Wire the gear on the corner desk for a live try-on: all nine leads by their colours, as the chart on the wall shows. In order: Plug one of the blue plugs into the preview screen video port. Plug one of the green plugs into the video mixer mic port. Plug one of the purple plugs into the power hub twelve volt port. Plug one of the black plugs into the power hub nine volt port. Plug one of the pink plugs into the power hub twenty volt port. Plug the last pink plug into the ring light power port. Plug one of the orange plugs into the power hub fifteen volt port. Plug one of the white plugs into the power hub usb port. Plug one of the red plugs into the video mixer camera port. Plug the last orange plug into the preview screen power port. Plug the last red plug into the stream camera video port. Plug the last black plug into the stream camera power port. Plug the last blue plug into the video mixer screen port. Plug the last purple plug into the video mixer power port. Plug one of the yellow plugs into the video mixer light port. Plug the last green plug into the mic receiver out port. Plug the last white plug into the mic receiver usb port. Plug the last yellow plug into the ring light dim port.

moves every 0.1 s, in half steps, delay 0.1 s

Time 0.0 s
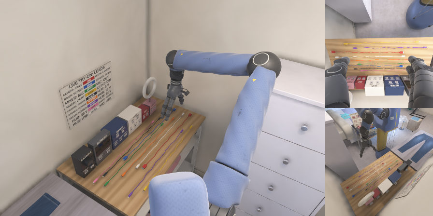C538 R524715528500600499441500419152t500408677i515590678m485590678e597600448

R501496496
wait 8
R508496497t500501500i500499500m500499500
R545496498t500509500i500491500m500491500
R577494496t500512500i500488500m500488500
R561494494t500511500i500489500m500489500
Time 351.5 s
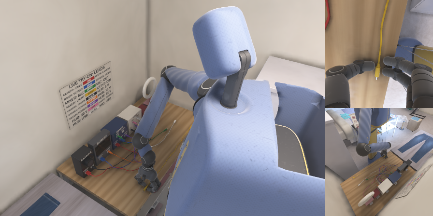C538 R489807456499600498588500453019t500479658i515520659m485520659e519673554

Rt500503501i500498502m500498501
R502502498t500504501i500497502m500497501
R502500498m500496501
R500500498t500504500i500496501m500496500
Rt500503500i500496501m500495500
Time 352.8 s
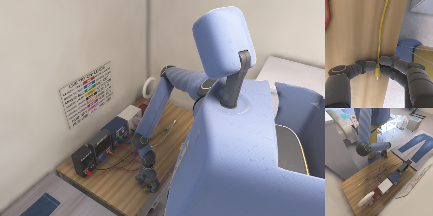C538 R489806456499600498588500453006t500483658i515509659m485514660e519673554

Ri500496501
Ri500496501
Ri500499501
Rt500503500i500501500m500499500
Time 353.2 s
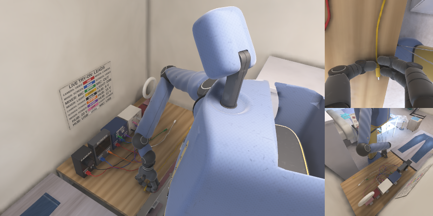C538 R490806456499600498588501453004t500483658i515505659m485514660e519673554

Rt500505498i500499499m500497499
hold
R502494498
R502488498t500503499
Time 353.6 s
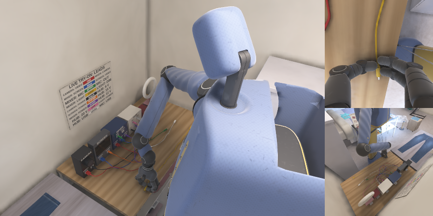C538 R489807456499600498588501453002t500485658i515506659m485514660e519673554

R502482498
R500476498t500501500i500499500m500498500
R501474496
R500476498
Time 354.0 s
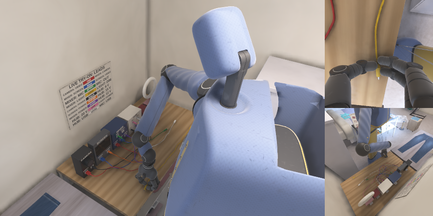C538 R489803456498600498588501453002t500485658i515506660m485514660e519672554

R500484498t500502499
hold
hold
hold
R500482500500502500500t500505498i500496498m500496498e503482508
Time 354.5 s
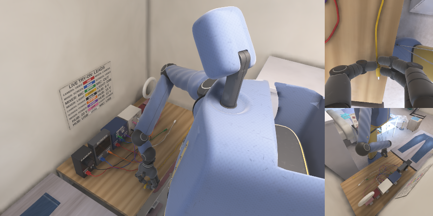C538 R489800456498600498588501453002t500485658i515506660m485514661e519671555

R497464506500506500500t500508496i500494497m500493496
R491452519500516500500t500511494i500491495m500490495
R488448531500528500500
R484450542500534500500t500510494
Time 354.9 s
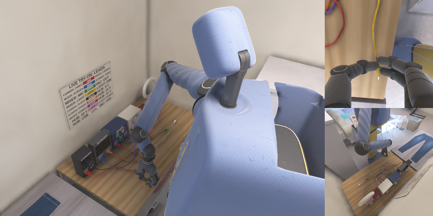C538 R488795458498600498586501448000t500487658i515505659m485513660e519666557

R481460550498536502500t500511494i500491495m500489495
R481470556498538502500
R480478560500538502500t500510494i500492495m500490495
R480484562500536500500t500511494
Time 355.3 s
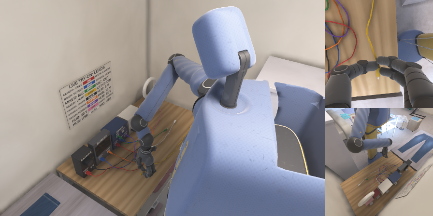C538 R485786469497600497569500428000t500487658i515504659m485512660e530657562

R482488562500536500500
R482490564500538502500e553466515
R482492562499538504500e549466512
R482494564500536502500
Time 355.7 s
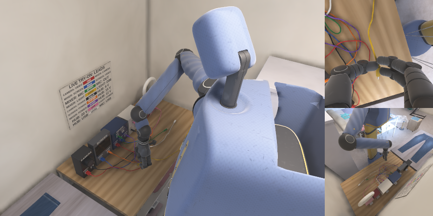C538 R480784483496600498547500412000t500487658i515504659m485512660e540650565

R484496562500536502500
R482496564500538502500
R482496562502536502500
R484498562502536502500
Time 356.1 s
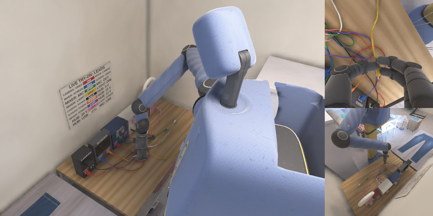C538 R476783497494600499520500402000t500487658i515504659m485512660e548646567

R482498562500536502500
R482496564500538502500
R482496562502536502500
R482496562502536502500
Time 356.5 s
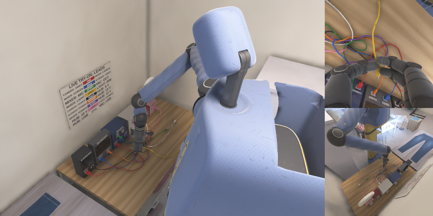C538 R472783513493600501490500401000t500487658i515504659m485512660e554643567

R482496562502536502500
R480496562502536502500
R478496560502538502500e504490502
R472496559502536502500
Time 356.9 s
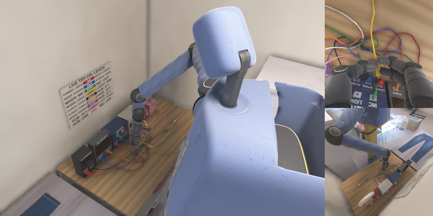C538 R468783526492600503467501406000t500487658i515504659m485512660e556642568

R466498556502534502500t500512493i500491495m500489494
R469502538502522502500
R473502523502512500500t500511494m500490495
R480500512502506500500
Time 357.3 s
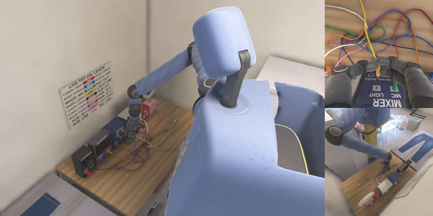C538 R461784538492600506445500416000t500487658i515504659m485512660e553642567

R489498507
R496498501
hold
hold
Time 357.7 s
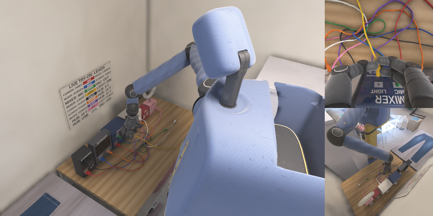C538 R458784540492600506444501417000t500487659i515504660m485512660e552642567

hold
hold
R492494501499502496500
R481492506497502494500
R479492507t500512492m500489494
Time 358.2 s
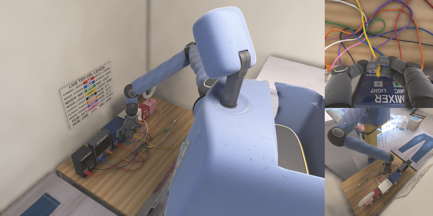C538 R457784540494600505443501418000t500487659i515504660m485512660e550642567

R485496506t500511493
R492498503
R496498501
R496498501
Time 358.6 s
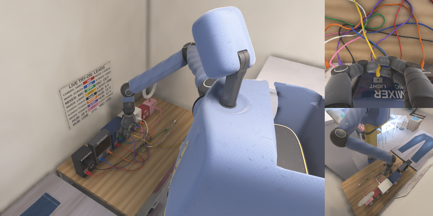C538 R454784542495600505443501418000t500487659i515504659m485512660e547643567

R496498499
R494498499
R494496501
R494496503m500490495
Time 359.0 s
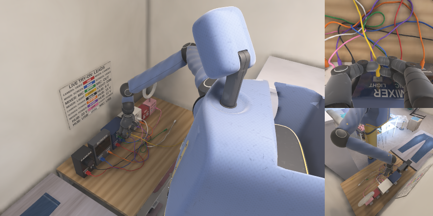C538 R453785542495600505443501418000t500487659i515504659m485512660e546643567

R494496503t500513492i500490494m500488494
R489496505500500500500t500516490i500488493m500486493
R487494506t500518488i500486491m500484491
R489496505t500520486i500485490m500483490
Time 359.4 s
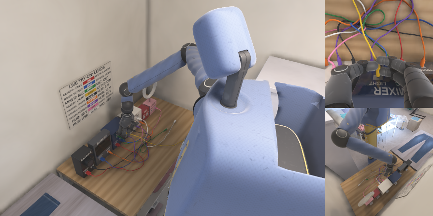C538 R452785543495600505443501418000t500487659i515503659m485512660e545644567

R487496506t500522484i500483488m500481488
R485496506t500523483i500482488m500480488
R483494508
hold
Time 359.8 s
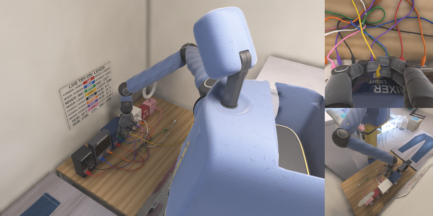C538 R450785544496600505443501418000t500487659i515503659m485511660e544644567

hold
R489496505
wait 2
R494496501t500520485i500485489m500482489
R496496498t500509493i500498495m500493495
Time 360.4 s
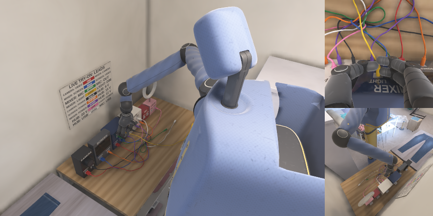C538 R450784544495600505443501418000t500487659i515503660m485512660e544644567

R498496498t500495499i500513500m500506499
R501494496t500489500i500519501m500510500
R505476495500506500500t500488501i500519502m500511501e504486502
R515460494500512500500t500490501i500511501
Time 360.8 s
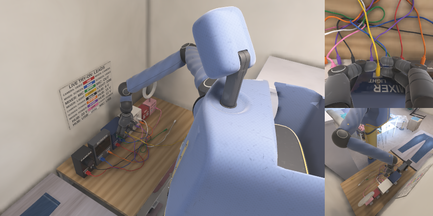C538 R450784544495600505443501418013t500481658i515516660m485517659e544644567

R532464500500522500500t500497500i500504500m500503500
R551484511498532498500
R558498520498538498500t500502500i500499500
R555506525498540500500
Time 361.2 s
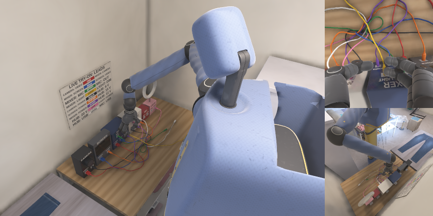C538 R458779545497600505428501430025t500475658i515523660m485522660e550640568

R555508525498540500500
R555508525500538500500
R555506527500538500500
R555506527498538500500
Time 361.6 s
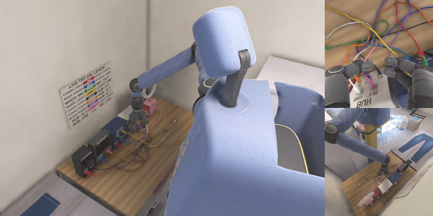C538 R471781552498600505410501457023t500477658i515522660m485522660e562638568

R557506530498540500500
R557506528500540500500
R557506530500540500500
R555506529498538500500
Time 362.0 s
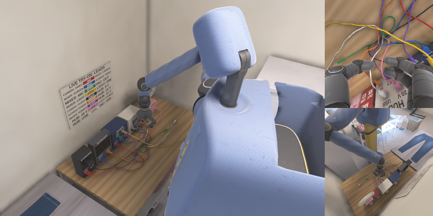C538 R483783559500600504401501486023t500477658i515522660m485522660e572635567

R555506529498538500500
R555506527500538500500
R557506528500538500500
R555506527498540500500
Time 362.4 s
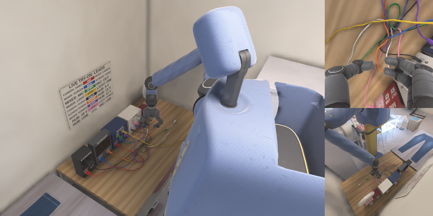C538 R493785564501600504401501511023t500477658i515522660m485522660e578633567

R555506527498540500500
R555508527500538500500
R557508528500538500500
R555510525500540502500
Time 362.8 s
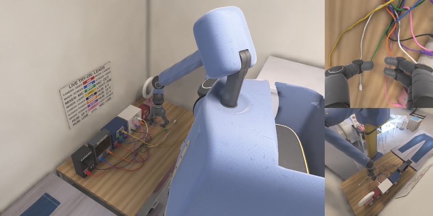C538 R505787571502600502408501539023t500477658i515522660m485522660e585630566

R550520521500540502500
R542532516500536500500
R525538507500526500500
R508534501500516502500
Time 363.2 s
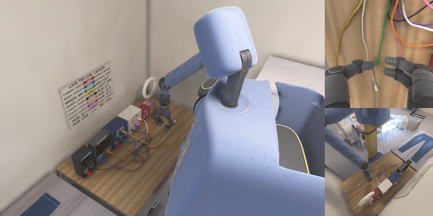C538 R515793575502600501422501563023t500477658i515522660m485522660e589628565

R502524496
R504514497500504500500
hold
R500498498
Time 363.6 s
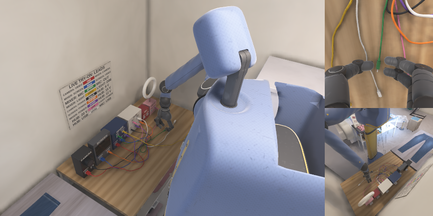C538 R515798575502600501426501567023t500477658i515522660m485522660e587630565

hold
hold
hold
R498518498t500501500i500499500m500499500
R498538498500502500500t500504498i500496499m500497499
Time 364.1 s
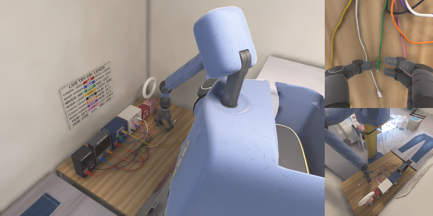C538 R515799575502600501426501567023t500477658i515522660m485522660e586631565

R498538498t500502499i500498499m500499499
R500522498t500500501i500500501m500500501
R500510498t500498501i500502501
R502506498
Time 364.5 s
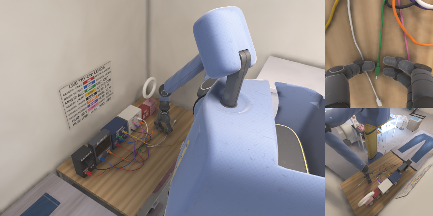C538 R515806575502600500427501568019t500479658i515520659m485521659e582635566

R502504498
hold
Rt500499501
Ri500503502
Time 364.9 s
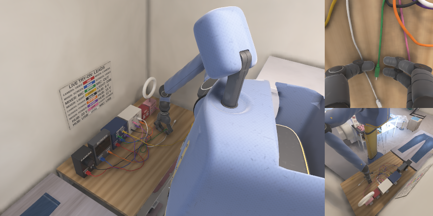C538 R515807575502600501427501568020t500478658i515520659m485521659e582635566

Rt500504501i500498502m500497501
R502500496t500505501i500497501m500496501
Ri500496501
R502500496t500504500i500496500m500495500
Rt500503500i500496500m500495500
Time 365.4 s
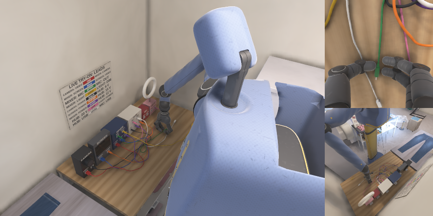C538 R515806575502600501427501568012t500482658i515517660m485517660e582635566

R502500498t500503500i500496500m500495500
Rt500503500i500496500m500495500
Rt500503501i500496501m500495501
Rt500498500i500496501m500501500
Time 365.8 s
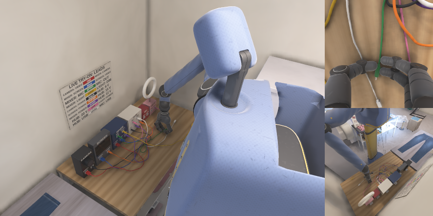C538 R515806575502600501427501568005t500485658i515512659m485513660e582635566

Ri500496501
Ri500495500
Ri500495500
hold
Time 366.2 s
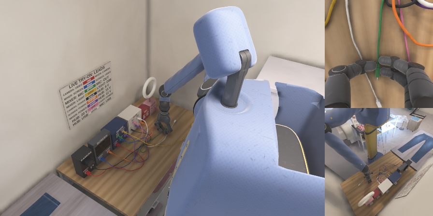C538 R514806575502600501427501568005t500483658i515507659m485513660e582635566

Ri500496501
Rt500502500i500501500m500499500
Rt500504499i500499499m500498499
Rt500505499m500497499
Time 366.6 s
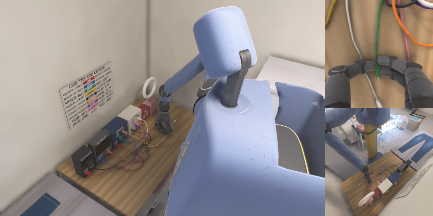C538 R515806575502600501427501568003t500484658i515506659m485513660e582635566

hold
R502498498t500503499
R502492498
R502486498i500498499m500497499
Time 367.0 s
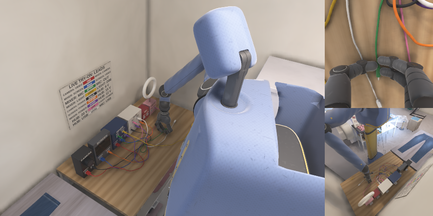C538 R515806575502600501427501568002t500485658i515506659m485513660e582635566

R502480498
R501476496t500501500i500499500m500498500
R501474496
R500476498
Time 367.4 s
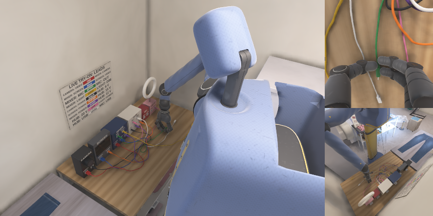C538 R515803575502600501427501568002t500485658i515506660m485513660e584633566

R502484498t500502499
R502492498
hold
hold
R500484498502490500500t500505498i500496499m500496498
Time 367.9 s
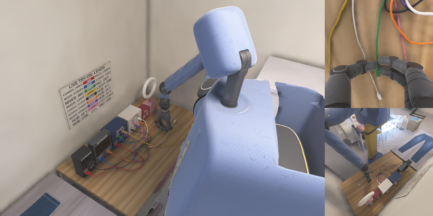C538 R515800575502600501427501568002t500485659i515506660m485513660e585632566

R500472498502478500500t500508496i500493497m500493497
R496470501502470498500t500511494i500491495m500490495
R492476503500466498500t500511494i500491495
R487482508500462498500t500512493i500491494m500489494
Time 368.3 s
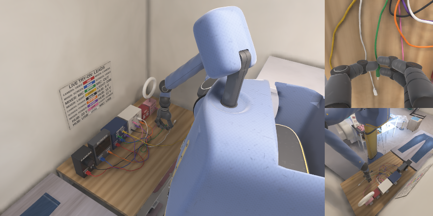C538 R514797576502600502418500557000t500487658i515504660m485512660e587630565

R486488512502462498500t500514491i500489493m500487493
R484490512502464500500t500516489i500487492m500485492
R482492512502464500500t500518488i500485491m500484491
R482492512502464500500t500520486i500484490m500482490
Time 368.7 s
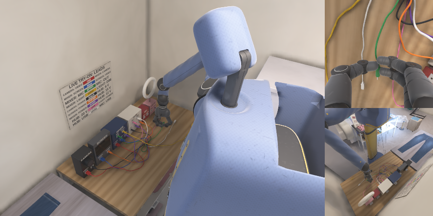C538 R511794578502600503405501533000t500487658i515504659m485511660e586630565

R482494512502462500500t500523484i500482488m500480489
R484496512504462501500m500480488
R484498512504464501500t500521485i500484489m500482490
R484496514502464500500t500523483i500482487m500480488
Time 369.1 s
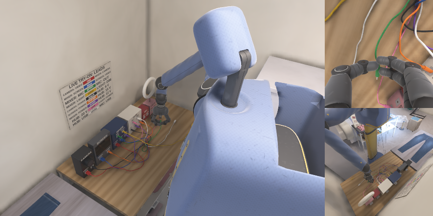C538 R507794582501600505400500505000t500488659i515503660m485511660e585631566

R482496514502462500500e481504506
R484498514502464500500
R480498516504458501500t500520485i500484489m500482490
R482500514504460501500t500517488i500486491m500485492
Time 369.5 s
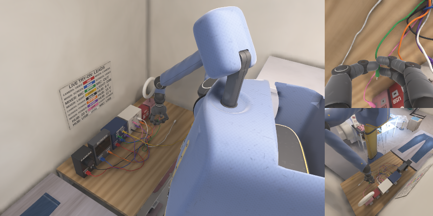C538 R504794585499600506402500479000t500488659i515503660m485511660e582632566

R485502508502464500500
R485504510502464500500t500517489i500487492
R485506510502462500500t500514491i500490493m500488494
R485506510502464502500t500513492i500490494m500489495
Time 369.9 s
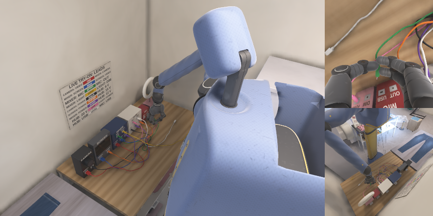C538 R500795588497600507412501452000t500488659i515503660m485511660e580633566

R485506510502464502500t500512493i500491495m500490495
R485504510502462502500
R483504508502464502500i500491494
R481502510502470502500
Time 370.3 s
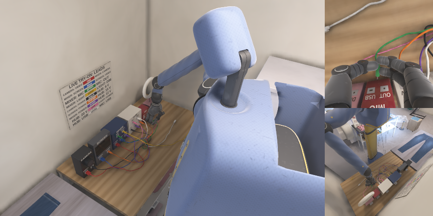C538 R496797591494600507429500430000t500487659i515503661m485511660e578634567

R481502510502476500500
R487500506502484500500
R494498503502492502500
R500496502502496502500
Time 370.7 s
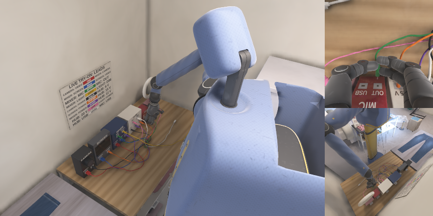C538 R492798593492600506444501417000t500487659i515503660m485511660e575636567

R500496498500498500500
hold
hold
hold
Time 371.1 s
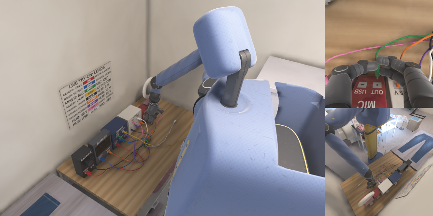C538 R492798593492599506445501417000t500487659i515503660m485511660e575636567

R491492505499496496500
R483488510497492494500
R479490509t500513491i500490493m500488494
R485496508500498498500t500512492i500491494m500489494
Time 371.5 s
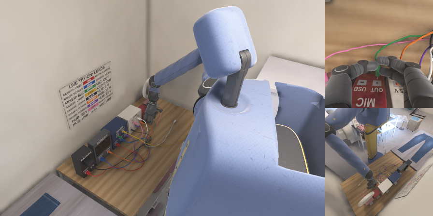C538 R490798595494600505447501415000t500487659i515503660m485511660e572637567

R494498503500500498500
R496498501
R496498501
R496500501
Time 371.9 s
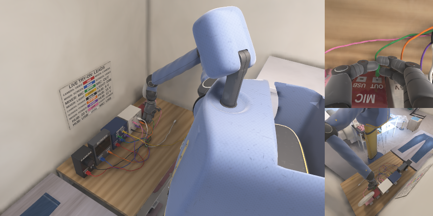C538 R487798596495600504448501415000t500487659i515503660m485511660e570638567

R496498499
R494496499
R492494503t500513491i500490494
R492496503
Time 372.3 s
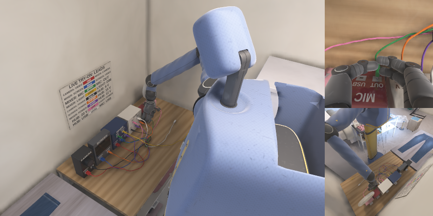C538 R486798597495600504448501415000t500487659i515503660m485511660e568639567

R489496505t500516490i500488493m500487493
R487496504t500518488i500486491m500485492
R489496505t500520486i500485489m500483490
R487494506t500522484i500483488m500481489
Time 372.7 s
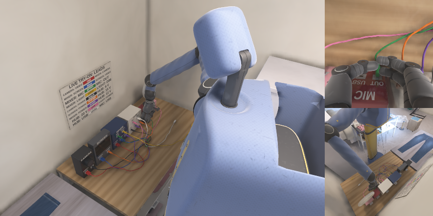C538 R485798598495600504448501415000t500487659i515503660m485511660e567639567

R483496508t500524482i500481487m500480488
R481496508
hold
R487496504
